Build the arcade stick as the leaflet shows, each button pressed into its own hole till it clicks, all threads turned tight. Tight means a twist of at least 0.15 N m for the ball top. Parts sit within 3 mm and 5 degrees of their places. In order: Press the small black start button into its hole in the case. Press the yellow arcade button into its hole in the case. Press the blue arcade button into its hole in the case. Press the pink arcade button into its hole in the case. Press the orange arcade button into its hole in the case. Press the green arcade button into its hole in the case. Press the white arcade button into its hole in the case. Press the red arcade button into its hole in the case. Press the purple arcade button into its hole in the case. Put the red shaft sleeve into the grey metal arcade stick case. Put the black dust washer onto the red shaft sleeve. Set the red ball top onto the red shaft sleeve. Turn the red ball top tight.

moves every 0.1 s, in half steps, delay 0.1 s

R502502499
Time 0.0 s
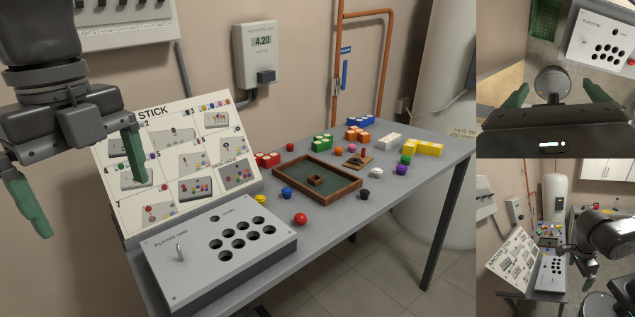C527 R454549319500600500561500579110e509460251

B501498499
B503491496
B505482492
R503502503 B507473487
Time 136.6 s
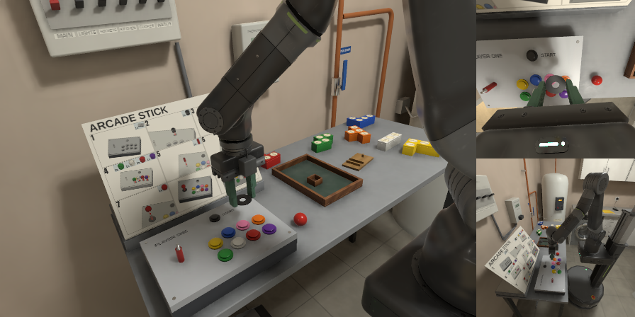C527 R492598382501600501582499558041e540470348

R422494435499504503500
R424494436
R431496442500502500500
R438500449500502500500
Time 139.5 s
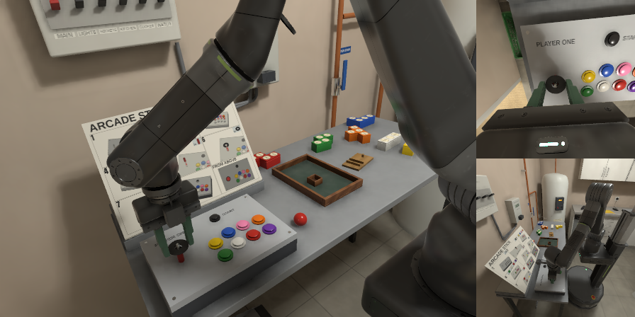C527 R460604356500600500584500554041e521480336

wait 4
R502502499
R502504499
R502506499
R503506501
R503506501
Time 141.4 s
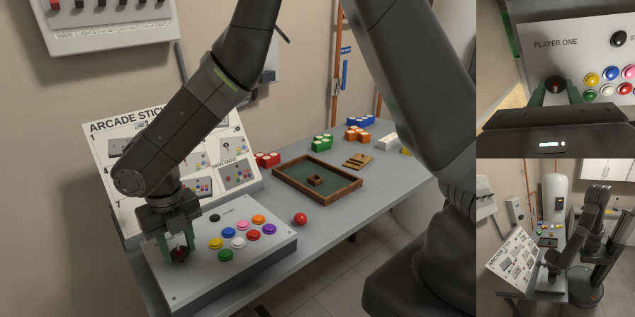C527 R460609356500600500584500554041e519482336

R502518499
R503514501
R503510501
hold
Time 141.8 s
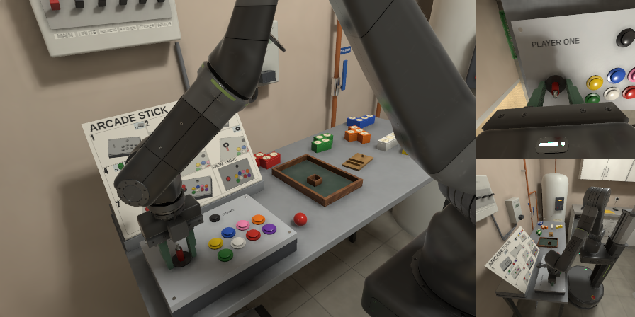C527 R460613356500600500584500554041e517484336

R502502499
hold
hold
hold
R502502499500500500513
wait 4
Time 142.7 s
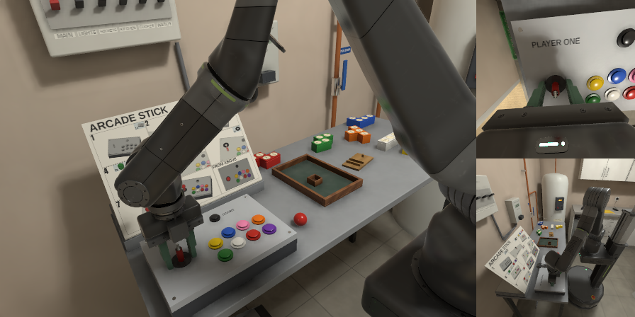C527 R460613356500600500584500554051e516484336

hold
R503498501
R503480501
R503458501
R510440503501492502500
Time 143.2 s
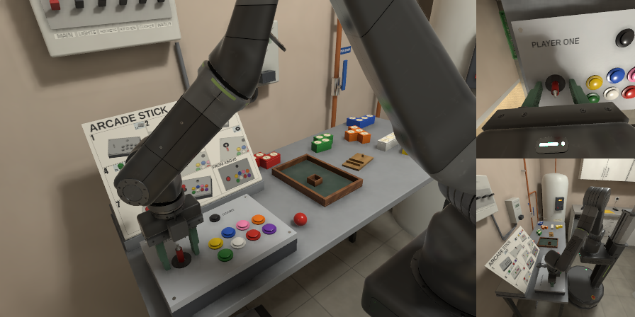C527 R460611356500600500584500554054e517483336

R521436509500482500500
R549458525500472500500
R575488541500466500500
R590506547500464500500
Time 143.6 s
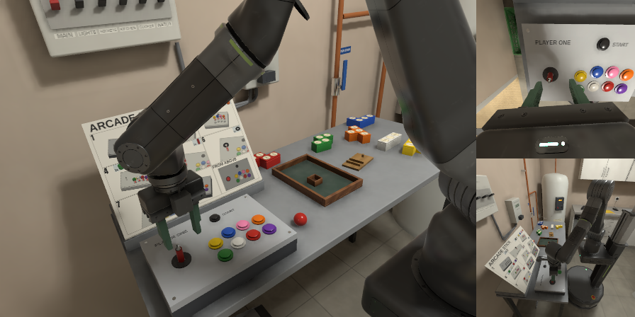C527 R465600359500600500577500564054e527476337

R590510547500462500500
R590514547502462499500
R590514547502464499500
R590514547500464500500
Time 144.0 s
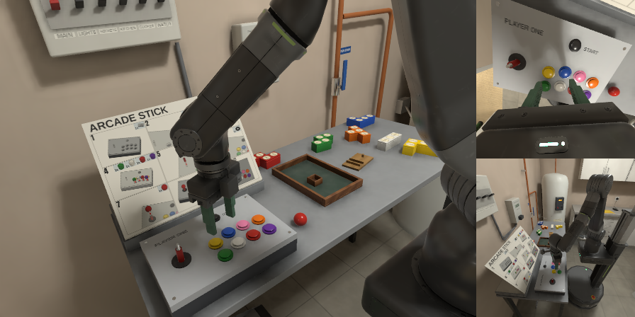C527 R482601368499600500558501581054e536471342

R590514547500462500500
R590514547502462499500
R589514548502462499500
R586516547502462499500
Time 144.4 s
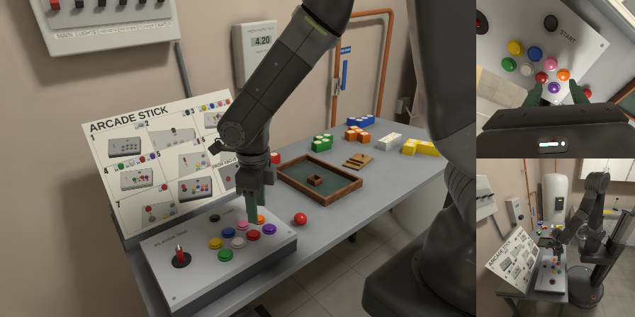C527 R504604380499600500530500595054e543468348

R582516542499462498500
R572516538499464498500
R561520533502464499500
R549524525502470499500
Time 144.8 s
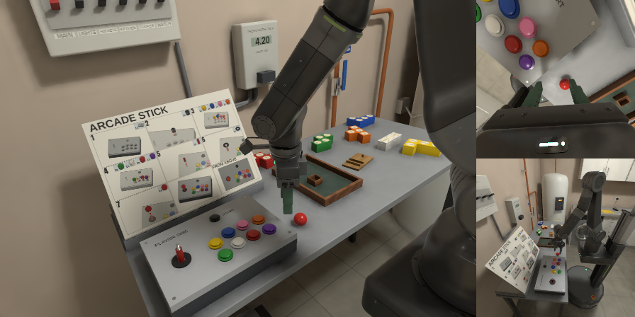C527 R521607389500600499502501600054e548468355

R535526518502478499500
R522528511502488499500
R510526504
R502514499500498500500
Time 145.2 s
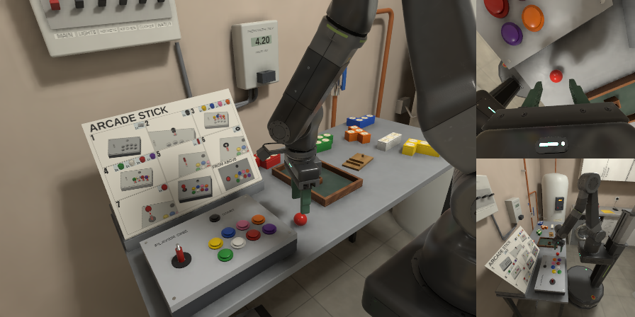C527 R530613393500600500485500599054e547470361

hold
R500502500
hold
hold
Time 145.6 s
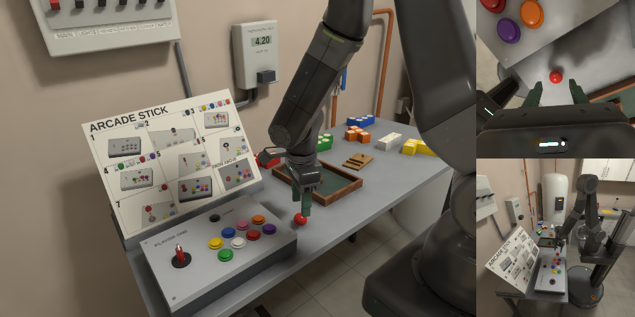C527 R530614394500600500484500599054e545471362

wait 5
R499502498
hold
hold
hold
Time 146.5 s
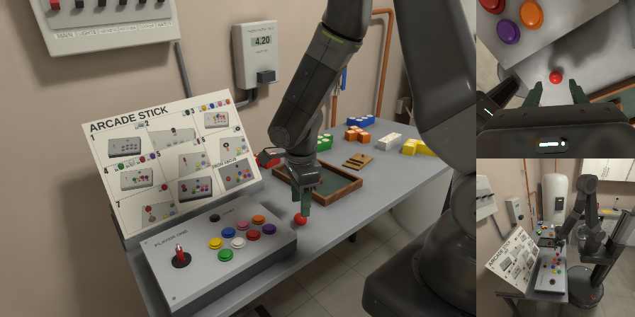C527 R529614394500600500484500599054e545471362

R502516499
R500530500
R500536500
R500534500
R502532499
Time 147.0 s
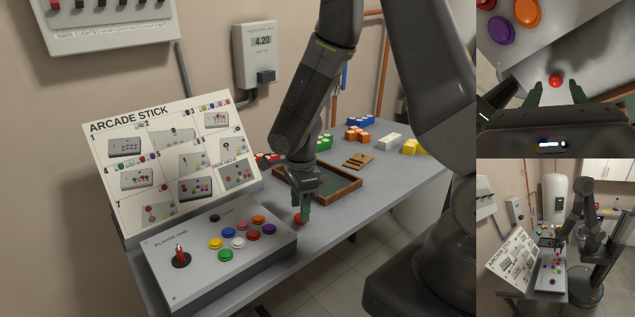C527 R529619394500600500484500599054e541474365

R502526499
R502520499
R502514499
hold
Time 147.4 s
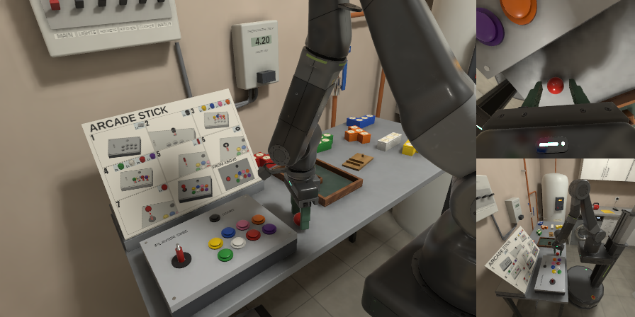C527 R529624394500600500484500599054e536478369

R502504499
hold
hold
hold
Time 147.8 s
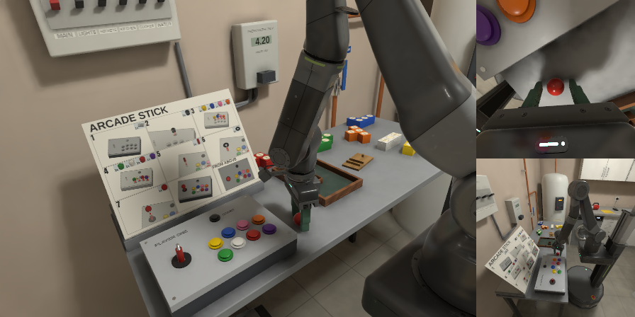C527 R529626394500600500484500599054e535479369

R499500498500500500460
R499500498500500500460
R502502499500500500460
R502502499500500500460
R502502499500500500490
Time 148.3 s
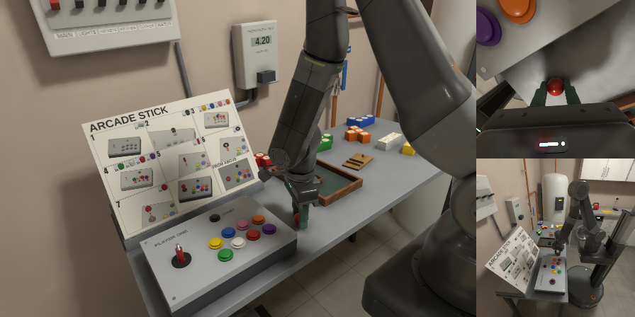C527 R529626394500600500484500599033e535479369

R502502499500500500490
R502490499501500502490
R502470499
R497448497500496500500
R487432490499488498500
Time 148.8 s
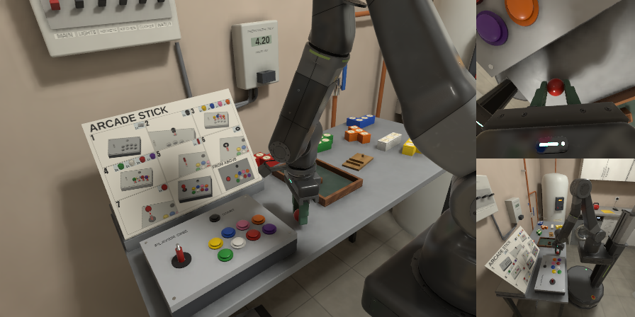C527 R529621394500600500484500599033e538476367

R468428480500478500500
R447436470500468500500
R430452461500464500500
R419468455500462500500
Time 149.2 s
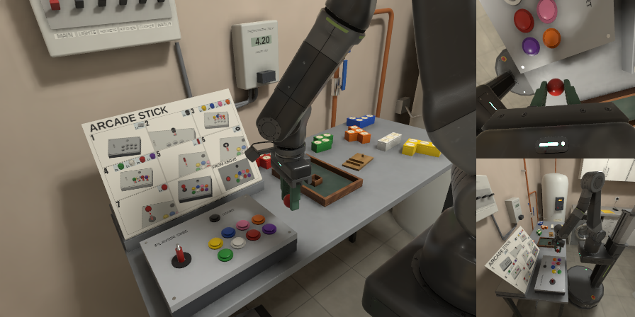C527 R522608390500600500469500595033e548468355

R416478452498462501500
R414484453498462501500
R414486453498464501500
R414486453500464500500
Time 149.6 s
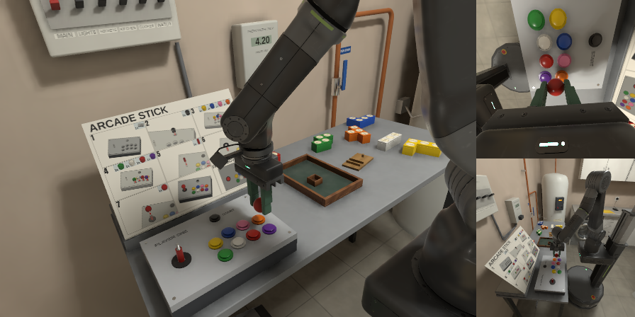C527 R501601378500600500440500580033e545467347

R414486453500462500500
R414486453499462503500
R417486454499464503500
R419486455498464501500
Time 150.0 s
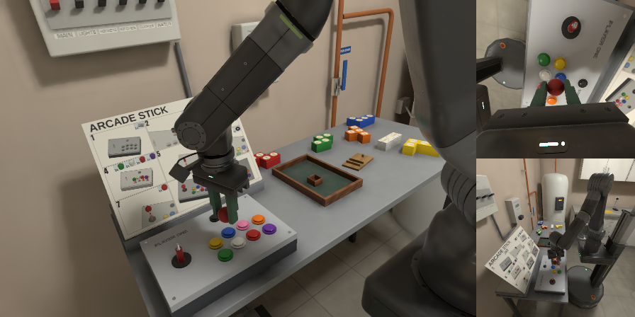C527 R482598368500600500420500560033e538470341

R427488458498462501500
R436492464500462500500
R447496470501466502500
R455502475499474503500
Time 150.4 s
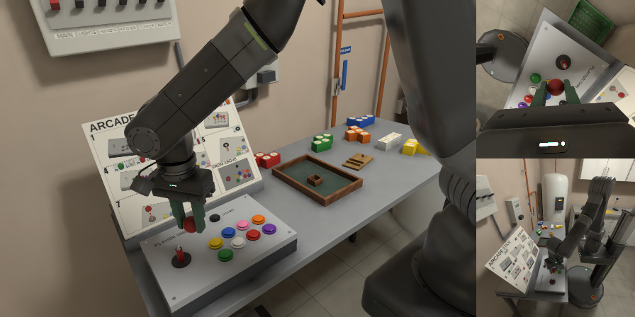C527 R466595359501600500406500535033e531474337

R468508480498484501500
R481516490500492500500
R494516496
R500508500
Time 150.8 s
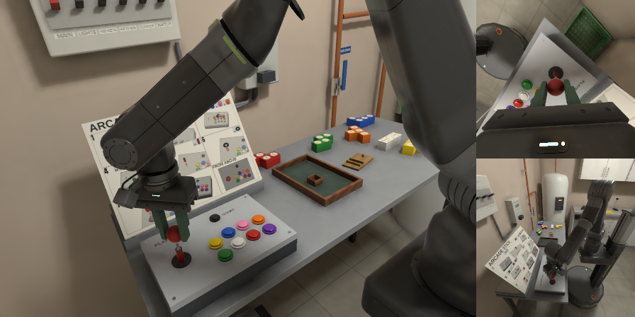C527 R460598356501600500403500525033e525477335

hold
hold
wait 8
R504504498
R502508499
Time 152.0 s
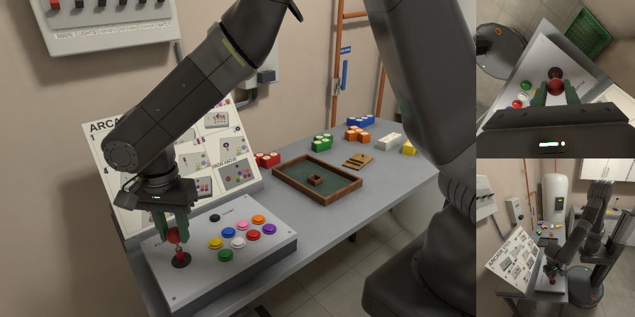C527 R460598356500600500403500525033e525477335

R502510499
R503510501
R503512501
R502512499
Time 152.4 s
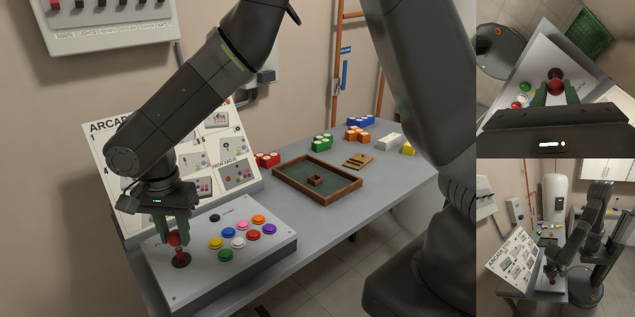C527 R460600356500600500403500525033e524478335

R503514501
R503510501
R503506501
hold
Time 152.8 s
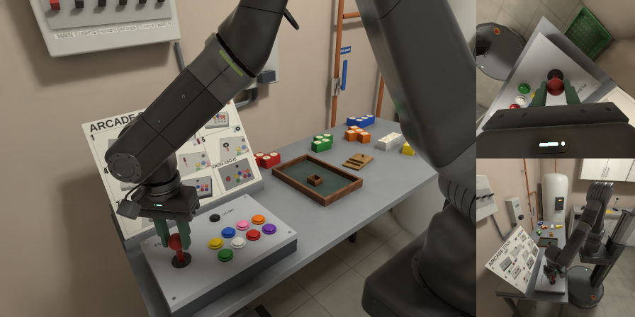C527 R460602356500600500403500525033e523479335

hold
R503504501500544500500
R503504501500588500500
R503504501500602500500
R503504501500604500500
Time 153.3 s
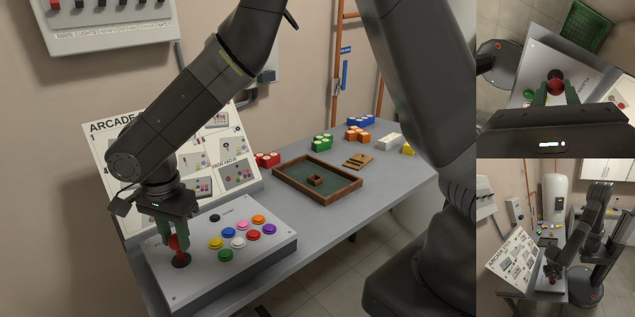C527 R460602356500600500416500554033e523479335

R504504500500604500500
R504504500500604500500
R504504500500604500500
R504504500500604500500
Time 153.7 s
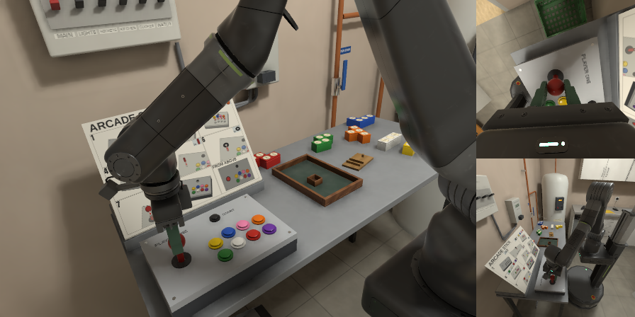C527 R460602356500600500478500597033e523479335

R504504500500604500500
R504504498500604500500
R504504498500606500500
R504504498500606500500
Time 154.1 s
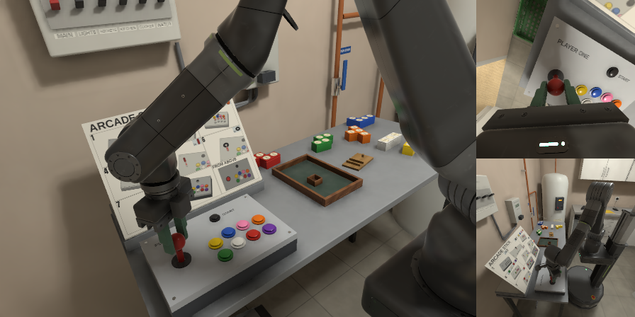C527 R460602356500600500552500585033e523479336

R504504498500604500500
R504504498500604500500
R503504497500604500500
R503504497500604500500
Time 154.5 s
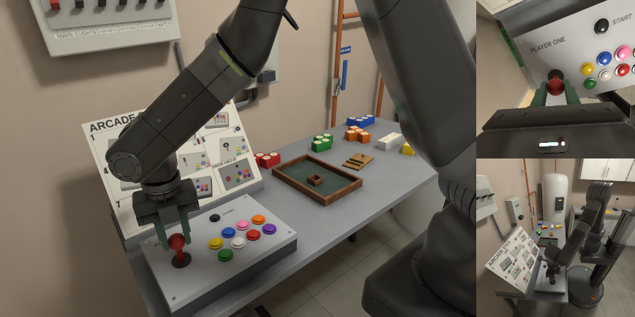C527 R460602356500600500597500523033e523479336

R503504497500604500500
R503504497500604500500
R501504497500604500500
R501504497500604500500
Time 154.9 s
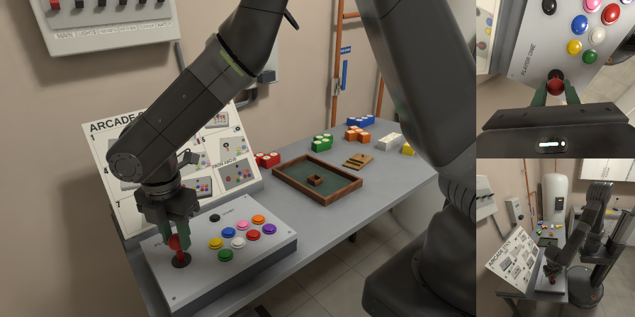C527 R460602356500600500586500448033e523479335

R501504497500604500500
R501504497500598500500
R499504498500562500500
hold
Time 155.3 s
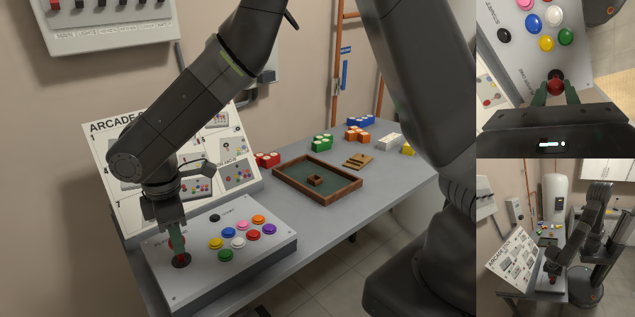C527 R460602356500600500527500404033e523479335

hold
hold
R502502499
hold
hold
hold
R502500499
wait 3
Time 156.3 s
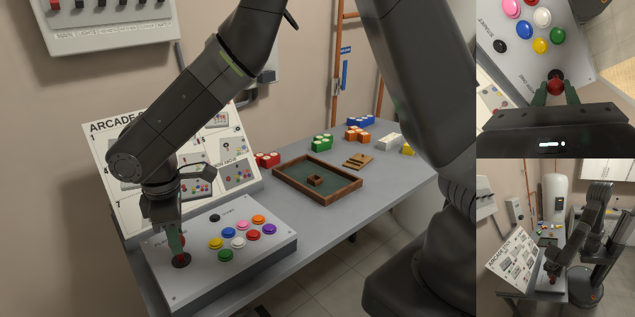C527 R460602356501600500517500402033e523479335

R503500501500500500510
R503500501500500500508
hold
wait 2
R500500500
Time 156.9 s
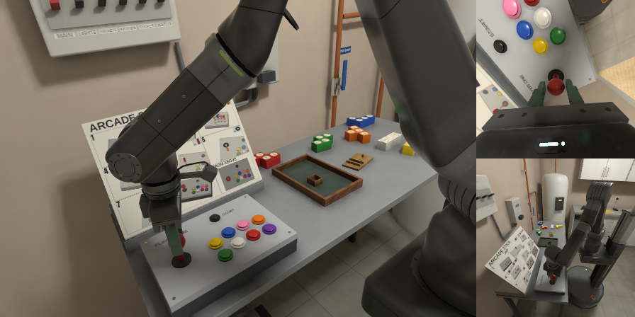C527 R460602356501600500517500402041e523479335

R500500500499490503500
R502500499499450503500
R503500501500412500500
R502500499500394500500
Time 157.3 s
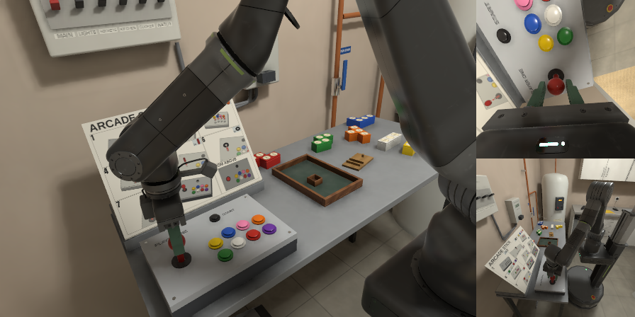C527 R460602356500600500542500409041e523479336

R502502499500390500500
R503500501500390500500
R503500501500390500500
R502500499500392500500
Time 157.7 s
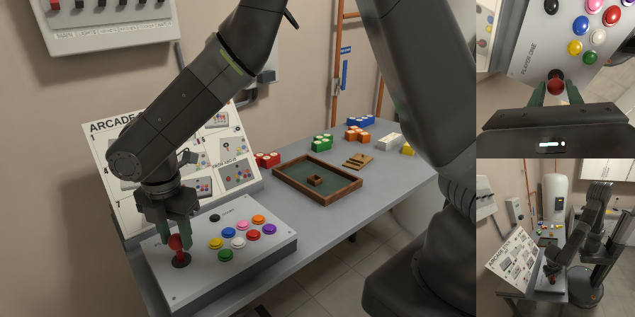C527 R460602356500600500595500469041e523479336

R502502499500392500500
R502502499500390500500
R503500501500390500500
R503500501500390500500
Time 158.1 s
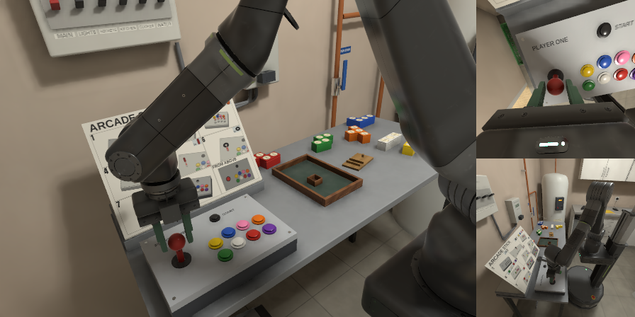C527 R460602356500600500587500549041e523479336

R502500499500390500500
R502502499500390500500
R502502499500392500500
R503502501500392500500
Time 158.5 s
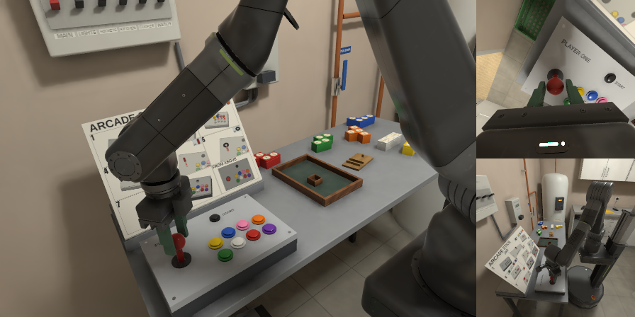C527 R460602356500600500523500597041e523479336

R503500501500390500500
R502500499500390500500
R502500499500390500500
R502500499500390500500
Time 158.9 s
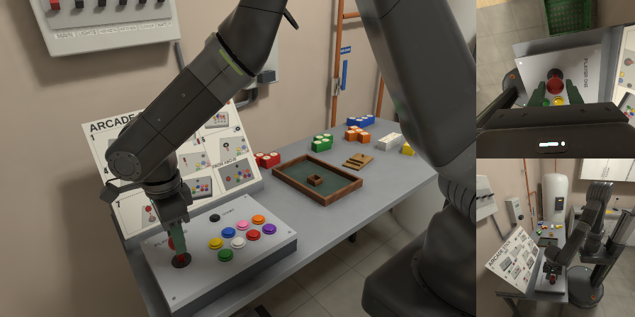C527 R460602356500600500452500588041e523479336

R503500501500392500500
R502502499501392502500
R502502499501390502500
R502500499500390500500
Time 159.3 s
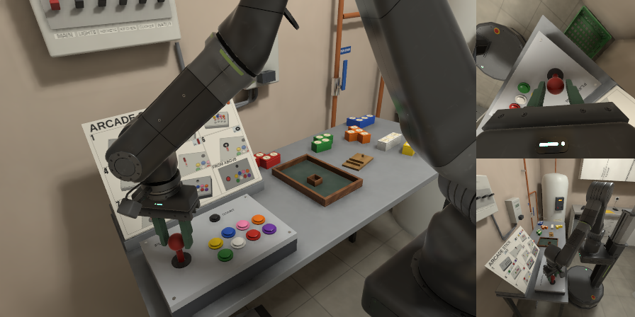C527 R460602356500600500403500525041e523479336

R503500501500390500500
R503502501500390500500
R503500501500392500500
R502500499500392500500
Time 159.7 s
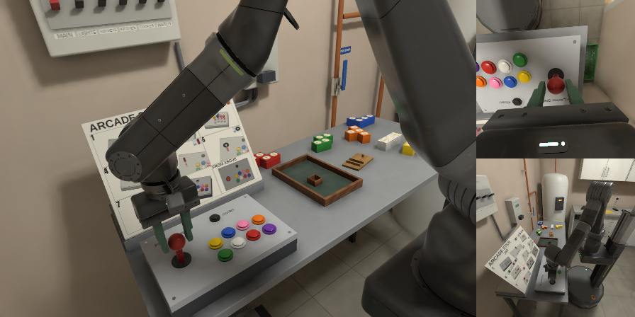C527 R460602356500600500417500445041e523479336

R502500499500400500500
R502502499500440500500
hold
hold
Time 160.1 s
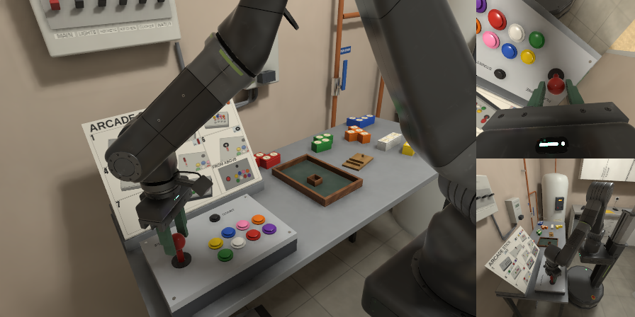C527 R460602356500600500469500405041e523479335

R503500501500500500460
hold
hold
hold
hold
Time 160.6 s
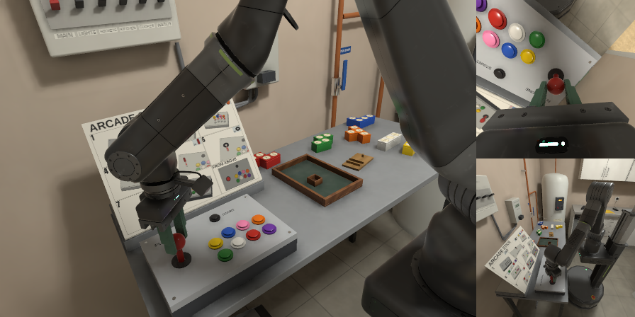C527 R460602356500600500470500405035e523479336

hold
hold
R503500501500530500500
R503500501500574500500
R503500501500600500500
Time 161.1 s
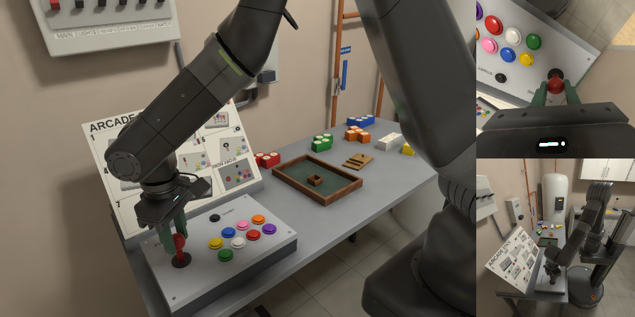C527 R460602356500600500454500411033e523479336

R503500501500608500500
R503500501500610500500
R503500501500610500500
R503500501500610500500
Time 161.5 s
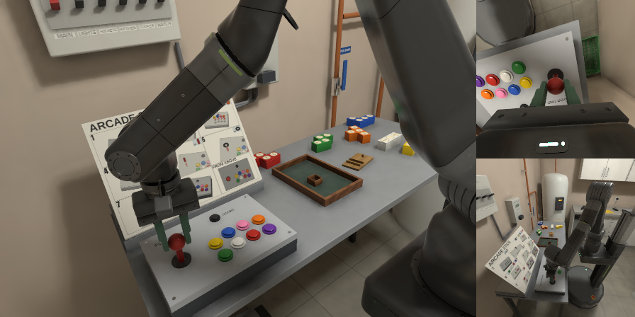C527 R460602356500600500404500472033e523479336

R503500501500610500500
R503500501500610500500
R503500501500610500500
R503500501500608500500
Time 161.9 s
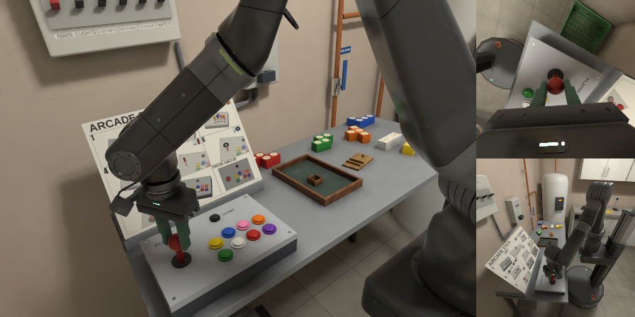C527 R460602356500600500415500552033e523479336

R503500501502608499500
R503500501500610500500
R503500501500610500500
R503500501500610500500
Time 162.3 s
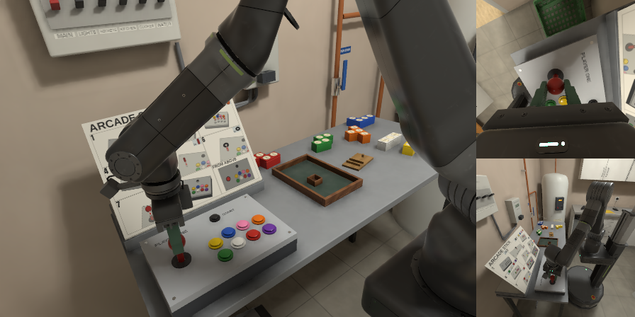C527 R460602356500600500481500598033e523479336

R503500501500610500500
R503500501500610500500
R503500501500608500500
R503500501500608500500
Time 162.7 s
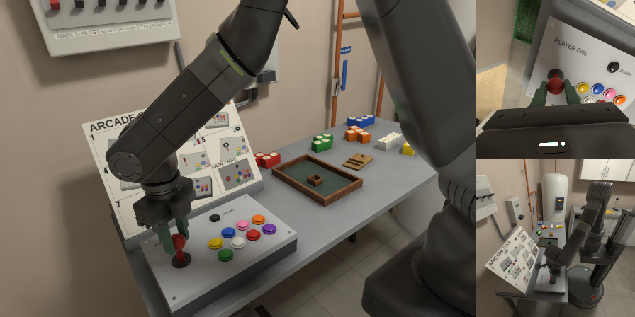C527 R460602356500600500559500580033e523479335

R503500501500610500500
R503500501500610500500
R503500503500610500500
R503500503500610500500
